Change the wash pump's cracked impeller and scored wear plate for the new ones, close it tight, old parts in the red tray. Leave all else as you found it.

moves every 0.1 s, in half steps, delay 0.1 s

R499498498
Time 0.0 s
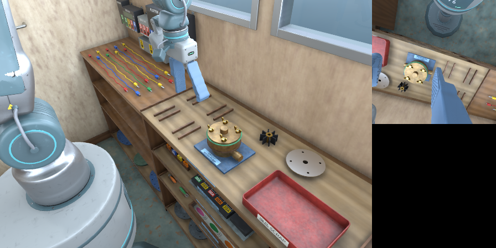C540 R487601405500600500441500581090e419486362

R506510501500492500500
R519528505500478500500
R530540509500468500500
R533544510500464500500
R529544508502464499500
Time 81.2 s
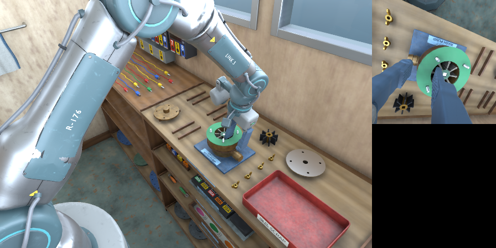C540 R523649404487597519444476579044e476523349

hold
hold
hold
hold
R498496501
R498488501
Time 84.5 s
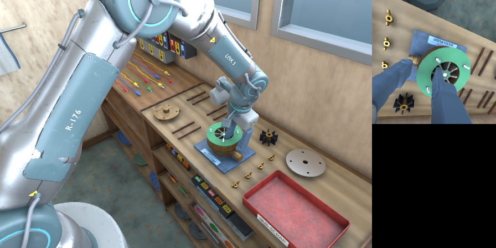C540 R523649404487597519443477579044e476522348

hold
hold
hold
R497498500
R497490500
R497480500
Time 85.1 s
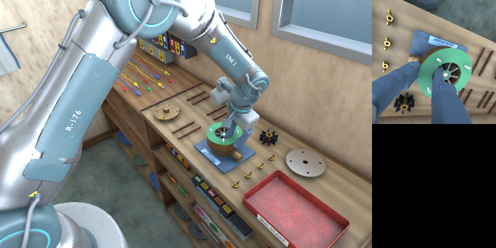C540 R523649404487597520443476579029e476522348

R497468500
R497462500
R497458500
R499466498
R499482498
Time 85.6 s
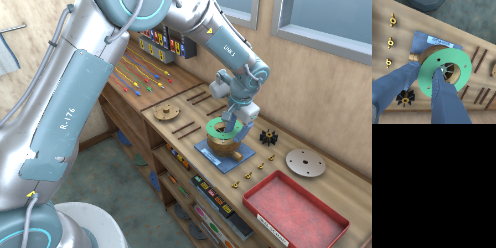C540 R523642404487597519444477579029e473519346

hold
hold
R499496498
R498496514
R499496544
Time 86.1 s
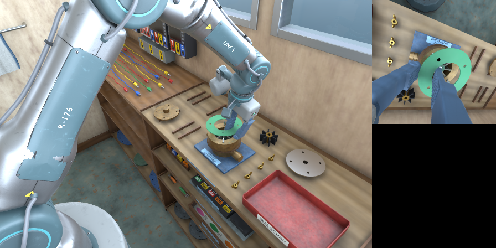C540 R523640404487597519444477579028e473518346

R498496575503500500500
R498498598504498499500
R499504608504498499500
R500514610
R500530607504500502500
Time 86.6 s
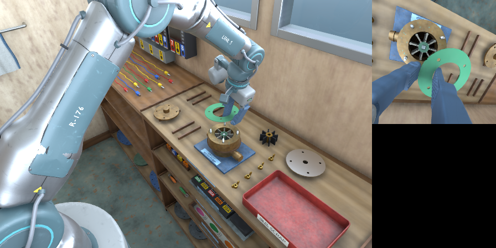C540 R524640424487597520443476578028e474526356

R499544602
R500556597504500499500
R501562591
R500562584
R500556571
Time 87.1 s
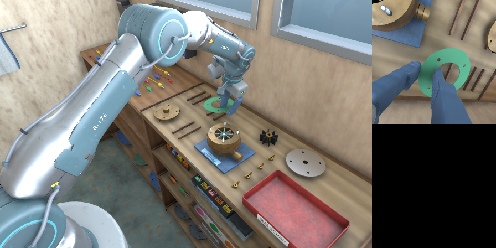C540 R524653452486597521443475578028e477549373

R500550551
R501544527
R500534510
R500524500
R500512497500500500515
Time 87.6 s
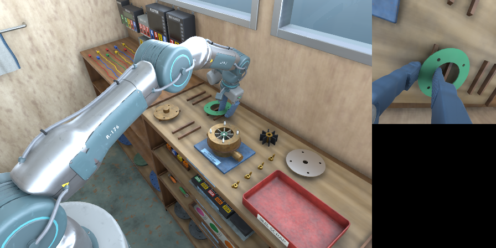C540 R525666464486597522443474578027e479568381

hold
hold
hold
hold
hold
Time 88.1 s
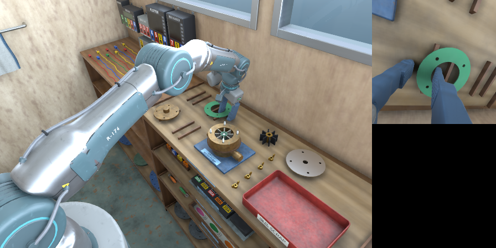C540 R525667465486597522443474578041e479570381

hold
hold
R498486497
R498464497
R495436494
R490420485499500498500
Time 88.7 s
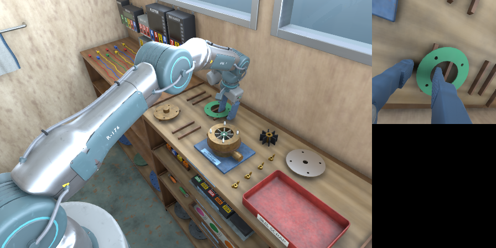C540 R525665465486597522443475578042e478568381

R479420463488500491500
R469428441476500483500
R461438424470502478500
R459446415467502478500
R463464412465500479500
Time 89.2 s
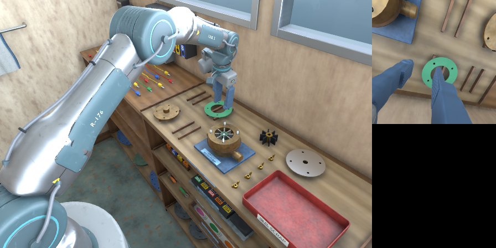C540 R518646454497600508442491581042e469545377

R471480408465500479500
R479504405465502479500
R486520404467502478500
R491528418471500479500
R496524434478500485500
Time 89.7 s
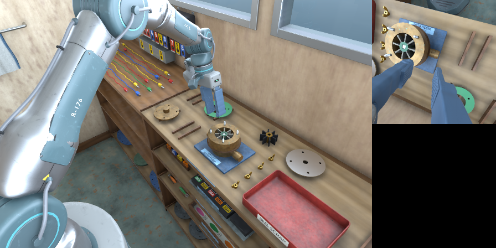C540 R511644430516596479444526579042e459532374

R497514461487500493500
hold
R499498496
hold
hold
hold
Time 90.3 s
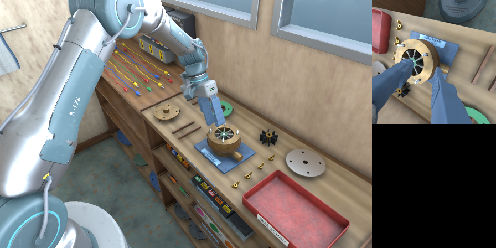C540 R510647422522592469446538575042e458532375

hold
R501498494
hold
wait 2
R500512500
R503528500500502500494
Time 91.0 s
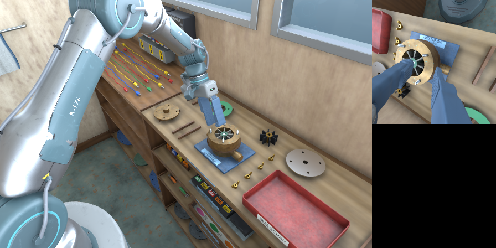C540 R510648422522592469446538575042e458532374

R503532498
R505526493
R502520493
R501520494
R499526496
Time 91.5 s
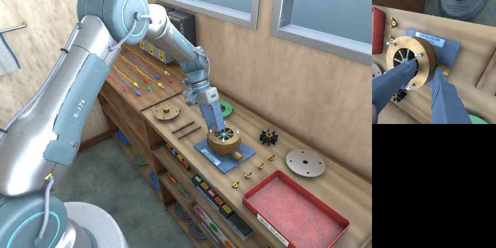C540 R511654422523592468447539575036e459536377

R501532494501500502474
hold
R499530496
hold
hold
R498532497
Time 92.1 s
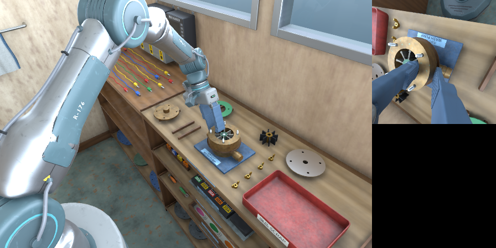C540 R512655421524591466449542575031e459538378

R499532496
hold
R501532494
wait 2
R501528494509498508500
R501526494511498511500
R501522494513498513500
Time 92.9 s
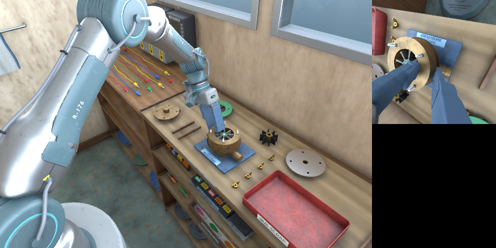C540 R512654421524592468449540576031e460538378

R501520494513496513500
R501520494514496512500
R501518494511496511500
R501518494511498511500
R501516494510498510500
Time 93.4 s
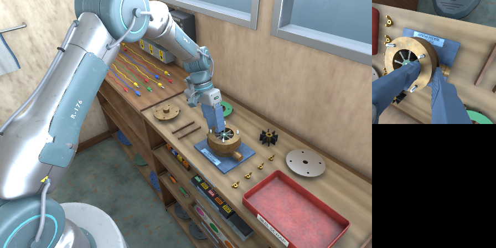C540 R512654421518595476446530579028e461534374

R501512494
R499508496505496506500
R499504496
R499498496
R499490498
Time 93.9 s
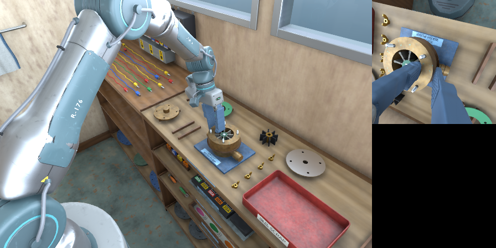C540 R512653421514597480445525580027e462532372

R499480498
R499468498
R499468498499498498500
R498478497
hold
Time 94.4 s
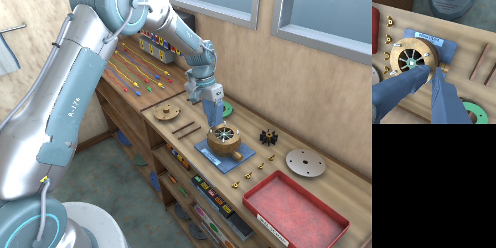C540 R512648421514597480445524580011e461529370

hold
R497498500500500500528
R497498502499500498500
R498506501492500493500
R499518498484500490500
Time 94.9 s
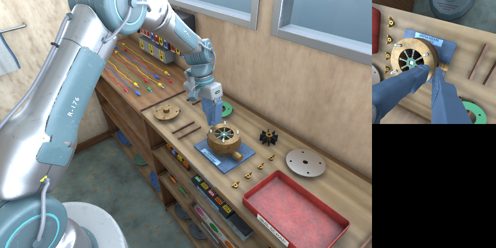C540 R511647422515597479445526579018e460529370

R500524497483500488500
R500522497488500491500
R501518494493500495500
R501518494
R499518496
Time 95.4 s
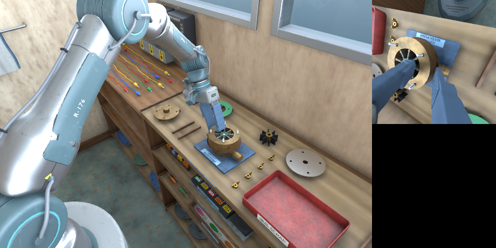C540 R511654421522592468447539576039e459536376

R500520497503500500497
R501526494
R501532494
R501530494505498506472
hold
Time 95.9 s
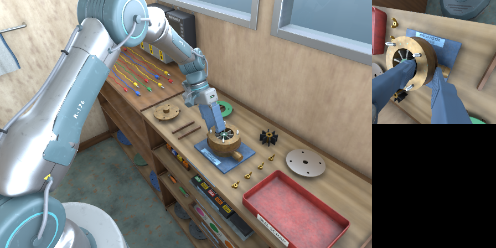C540 R511655421525591466448542575038e459538378

hold
R499530498508500507500
hold
hold
hold
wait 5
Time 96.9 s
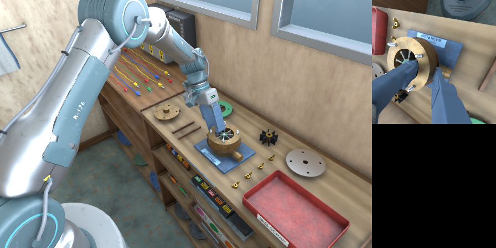C540 R512655421524591466448542575033e460538378

hold
hold
hold
hold
hold
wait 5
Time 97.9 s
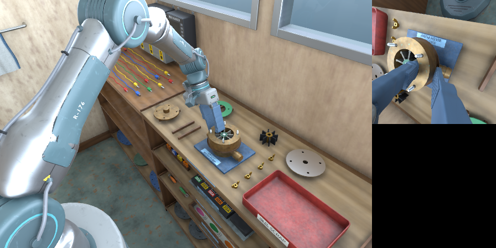C540 R512655421524591466449541575032e460538378

hold
R500530497
R501530494
R502530493
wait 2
R501526494
R501522494506498508500
R501516494
R501512494508498507500
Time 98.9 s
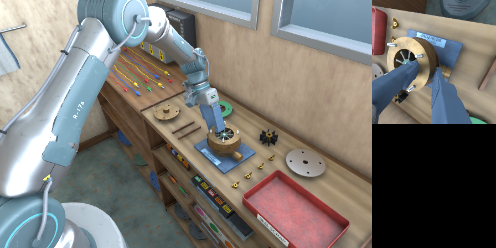C540 R512655421524591467448540575031e460538378

R501508494
R501504494
R501500494504498505500
R502496496
R502496496
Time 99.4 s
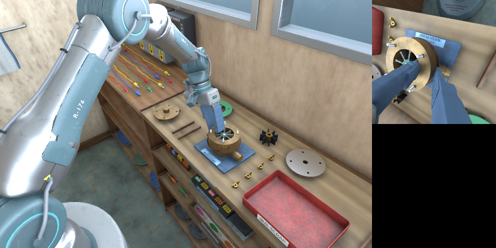C540 R512654421521593470447536577030e460535376

hold
hold
R500494497
R500490497
R500486497
R500482497499498498500
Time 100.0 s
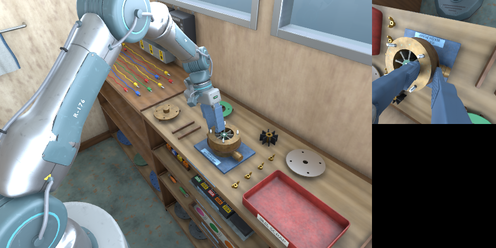C540 R512654421519594472447534577029e460534375

R500480497
R500484497
R500490497
R500492497
hold
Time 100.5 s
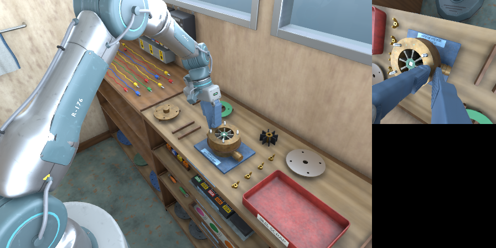C540 R512651421520594472446535577010e460533374

R500498497500500500527
R498498497
R496498498
R497500500495500497500
R499504498489500493500
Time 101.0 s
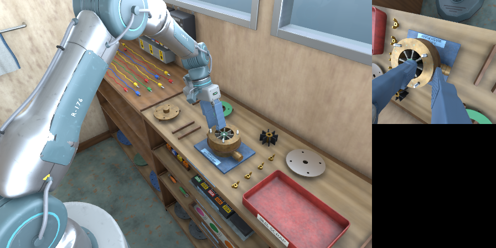C540 R512650421520594471446535577037e459533374

R499510498488500491500
R498514497491500492500
R499514496
R501514494499500498500
R502512496
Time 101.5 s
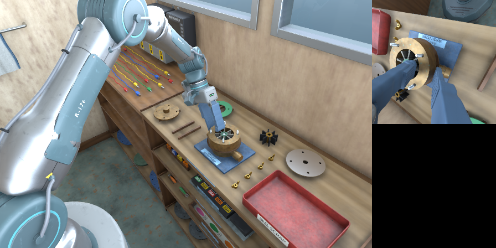C540 R511654421525590464449544574037e458538378

R500514497
R503516495
R505518491
R507518487
R508518484
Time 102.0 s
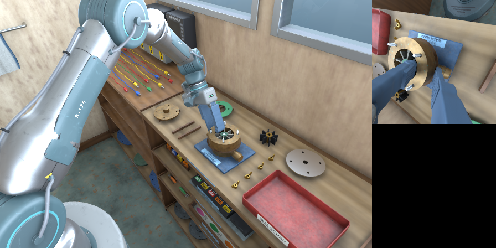C540 R511655421527589463450546573036e459539379

R508518484502498503500
hold
R507518487505500506500
R507516487509500508500
R507514487509500508500
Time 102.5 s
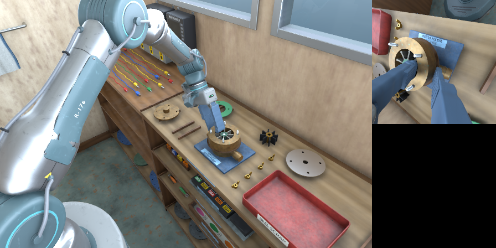C540 R512655421526589463449545573035e459539379

R506514485510500510500
R506514485510500510500
R508514484512498509476
hold
hold
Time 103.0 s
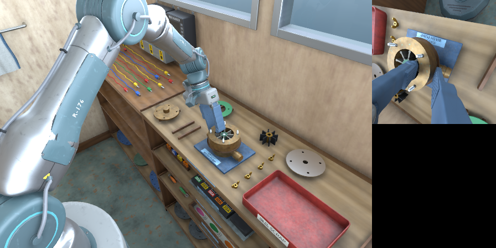C540 R512654421523592469447539576034e460536376

hold
hold
hold
hold
hold
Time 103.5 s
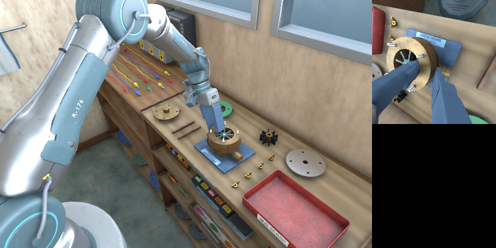C540 R512654421523592469447538576031e460536376

hold
hold
R504516489500500503510
R502516493500500503509
R501516494498500501500
R501518494497500500500
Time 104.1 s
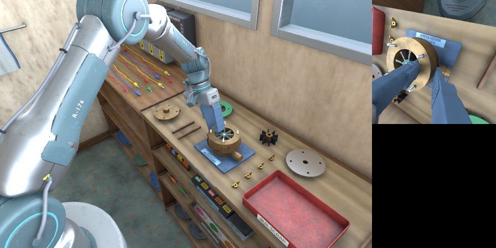C540 R512654421522592469447538576039e460537377

R501514494496498498500
R501514494495498497500
R501516494495498497500
R501514494496500498500
R501514494
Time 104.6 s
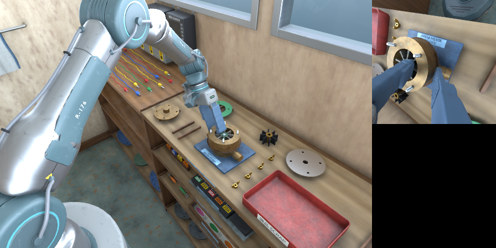C540 R512656421526589463449545573041e459540379

R502512493502498503469
R502512493504498502500
hold
hold
hold
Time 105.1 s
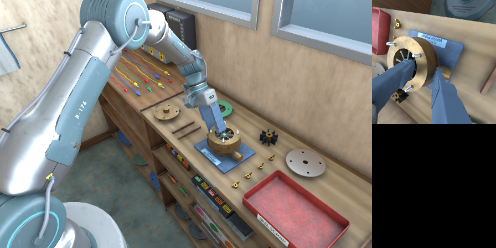C540 R512656421527589462449546573037e459540380

hold
R501512494
R501510494
R501506494498498501500
R501504494
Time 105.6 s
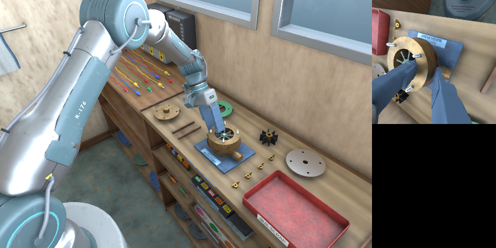C540 R512656421526589463450545574034e459540379

R499500496
R499498496
R499496496497498500500
R500492497
R500490497
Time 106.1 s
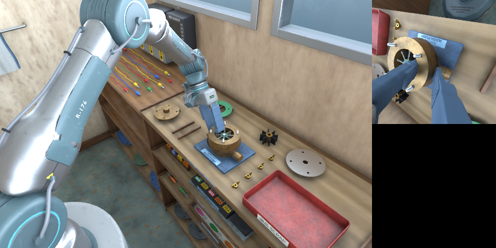C540 R512655421526589463449545573033e459539379

R500490497498498497500
hold
hold
R500490497
R500486497
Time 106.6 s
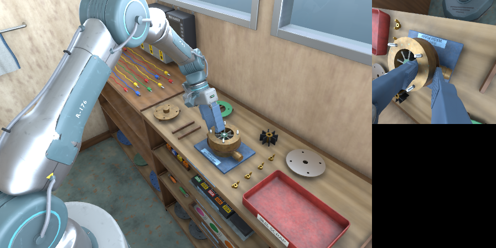C540 R512655421526589463449545574032e459538379

R499484498
R499484498
R498488497
R499498496
hold
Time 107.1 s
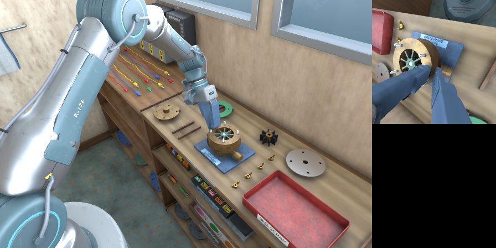C540 R512652421527589463449546573010e458538378

hold
hold
R499496498501500502530
R499496498502500503500
R499498498507500505500
R499500498511500507500
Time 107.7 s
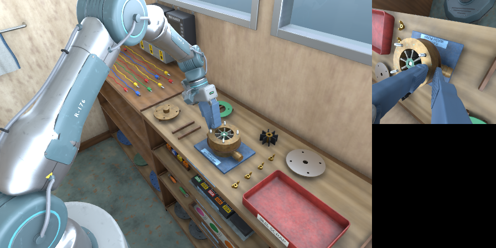C540 R512652421526589463448545573036e458537378

R500502497512500506500
R500504497511502507500
R499508498511500507500
R499512498508500507500
R501514494
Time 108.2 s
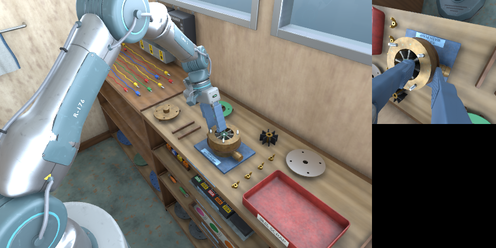C540 R512654421520594472446535577040e460534375

R503522490
R504528489
R506530485502500503495
R508530484
R508528484
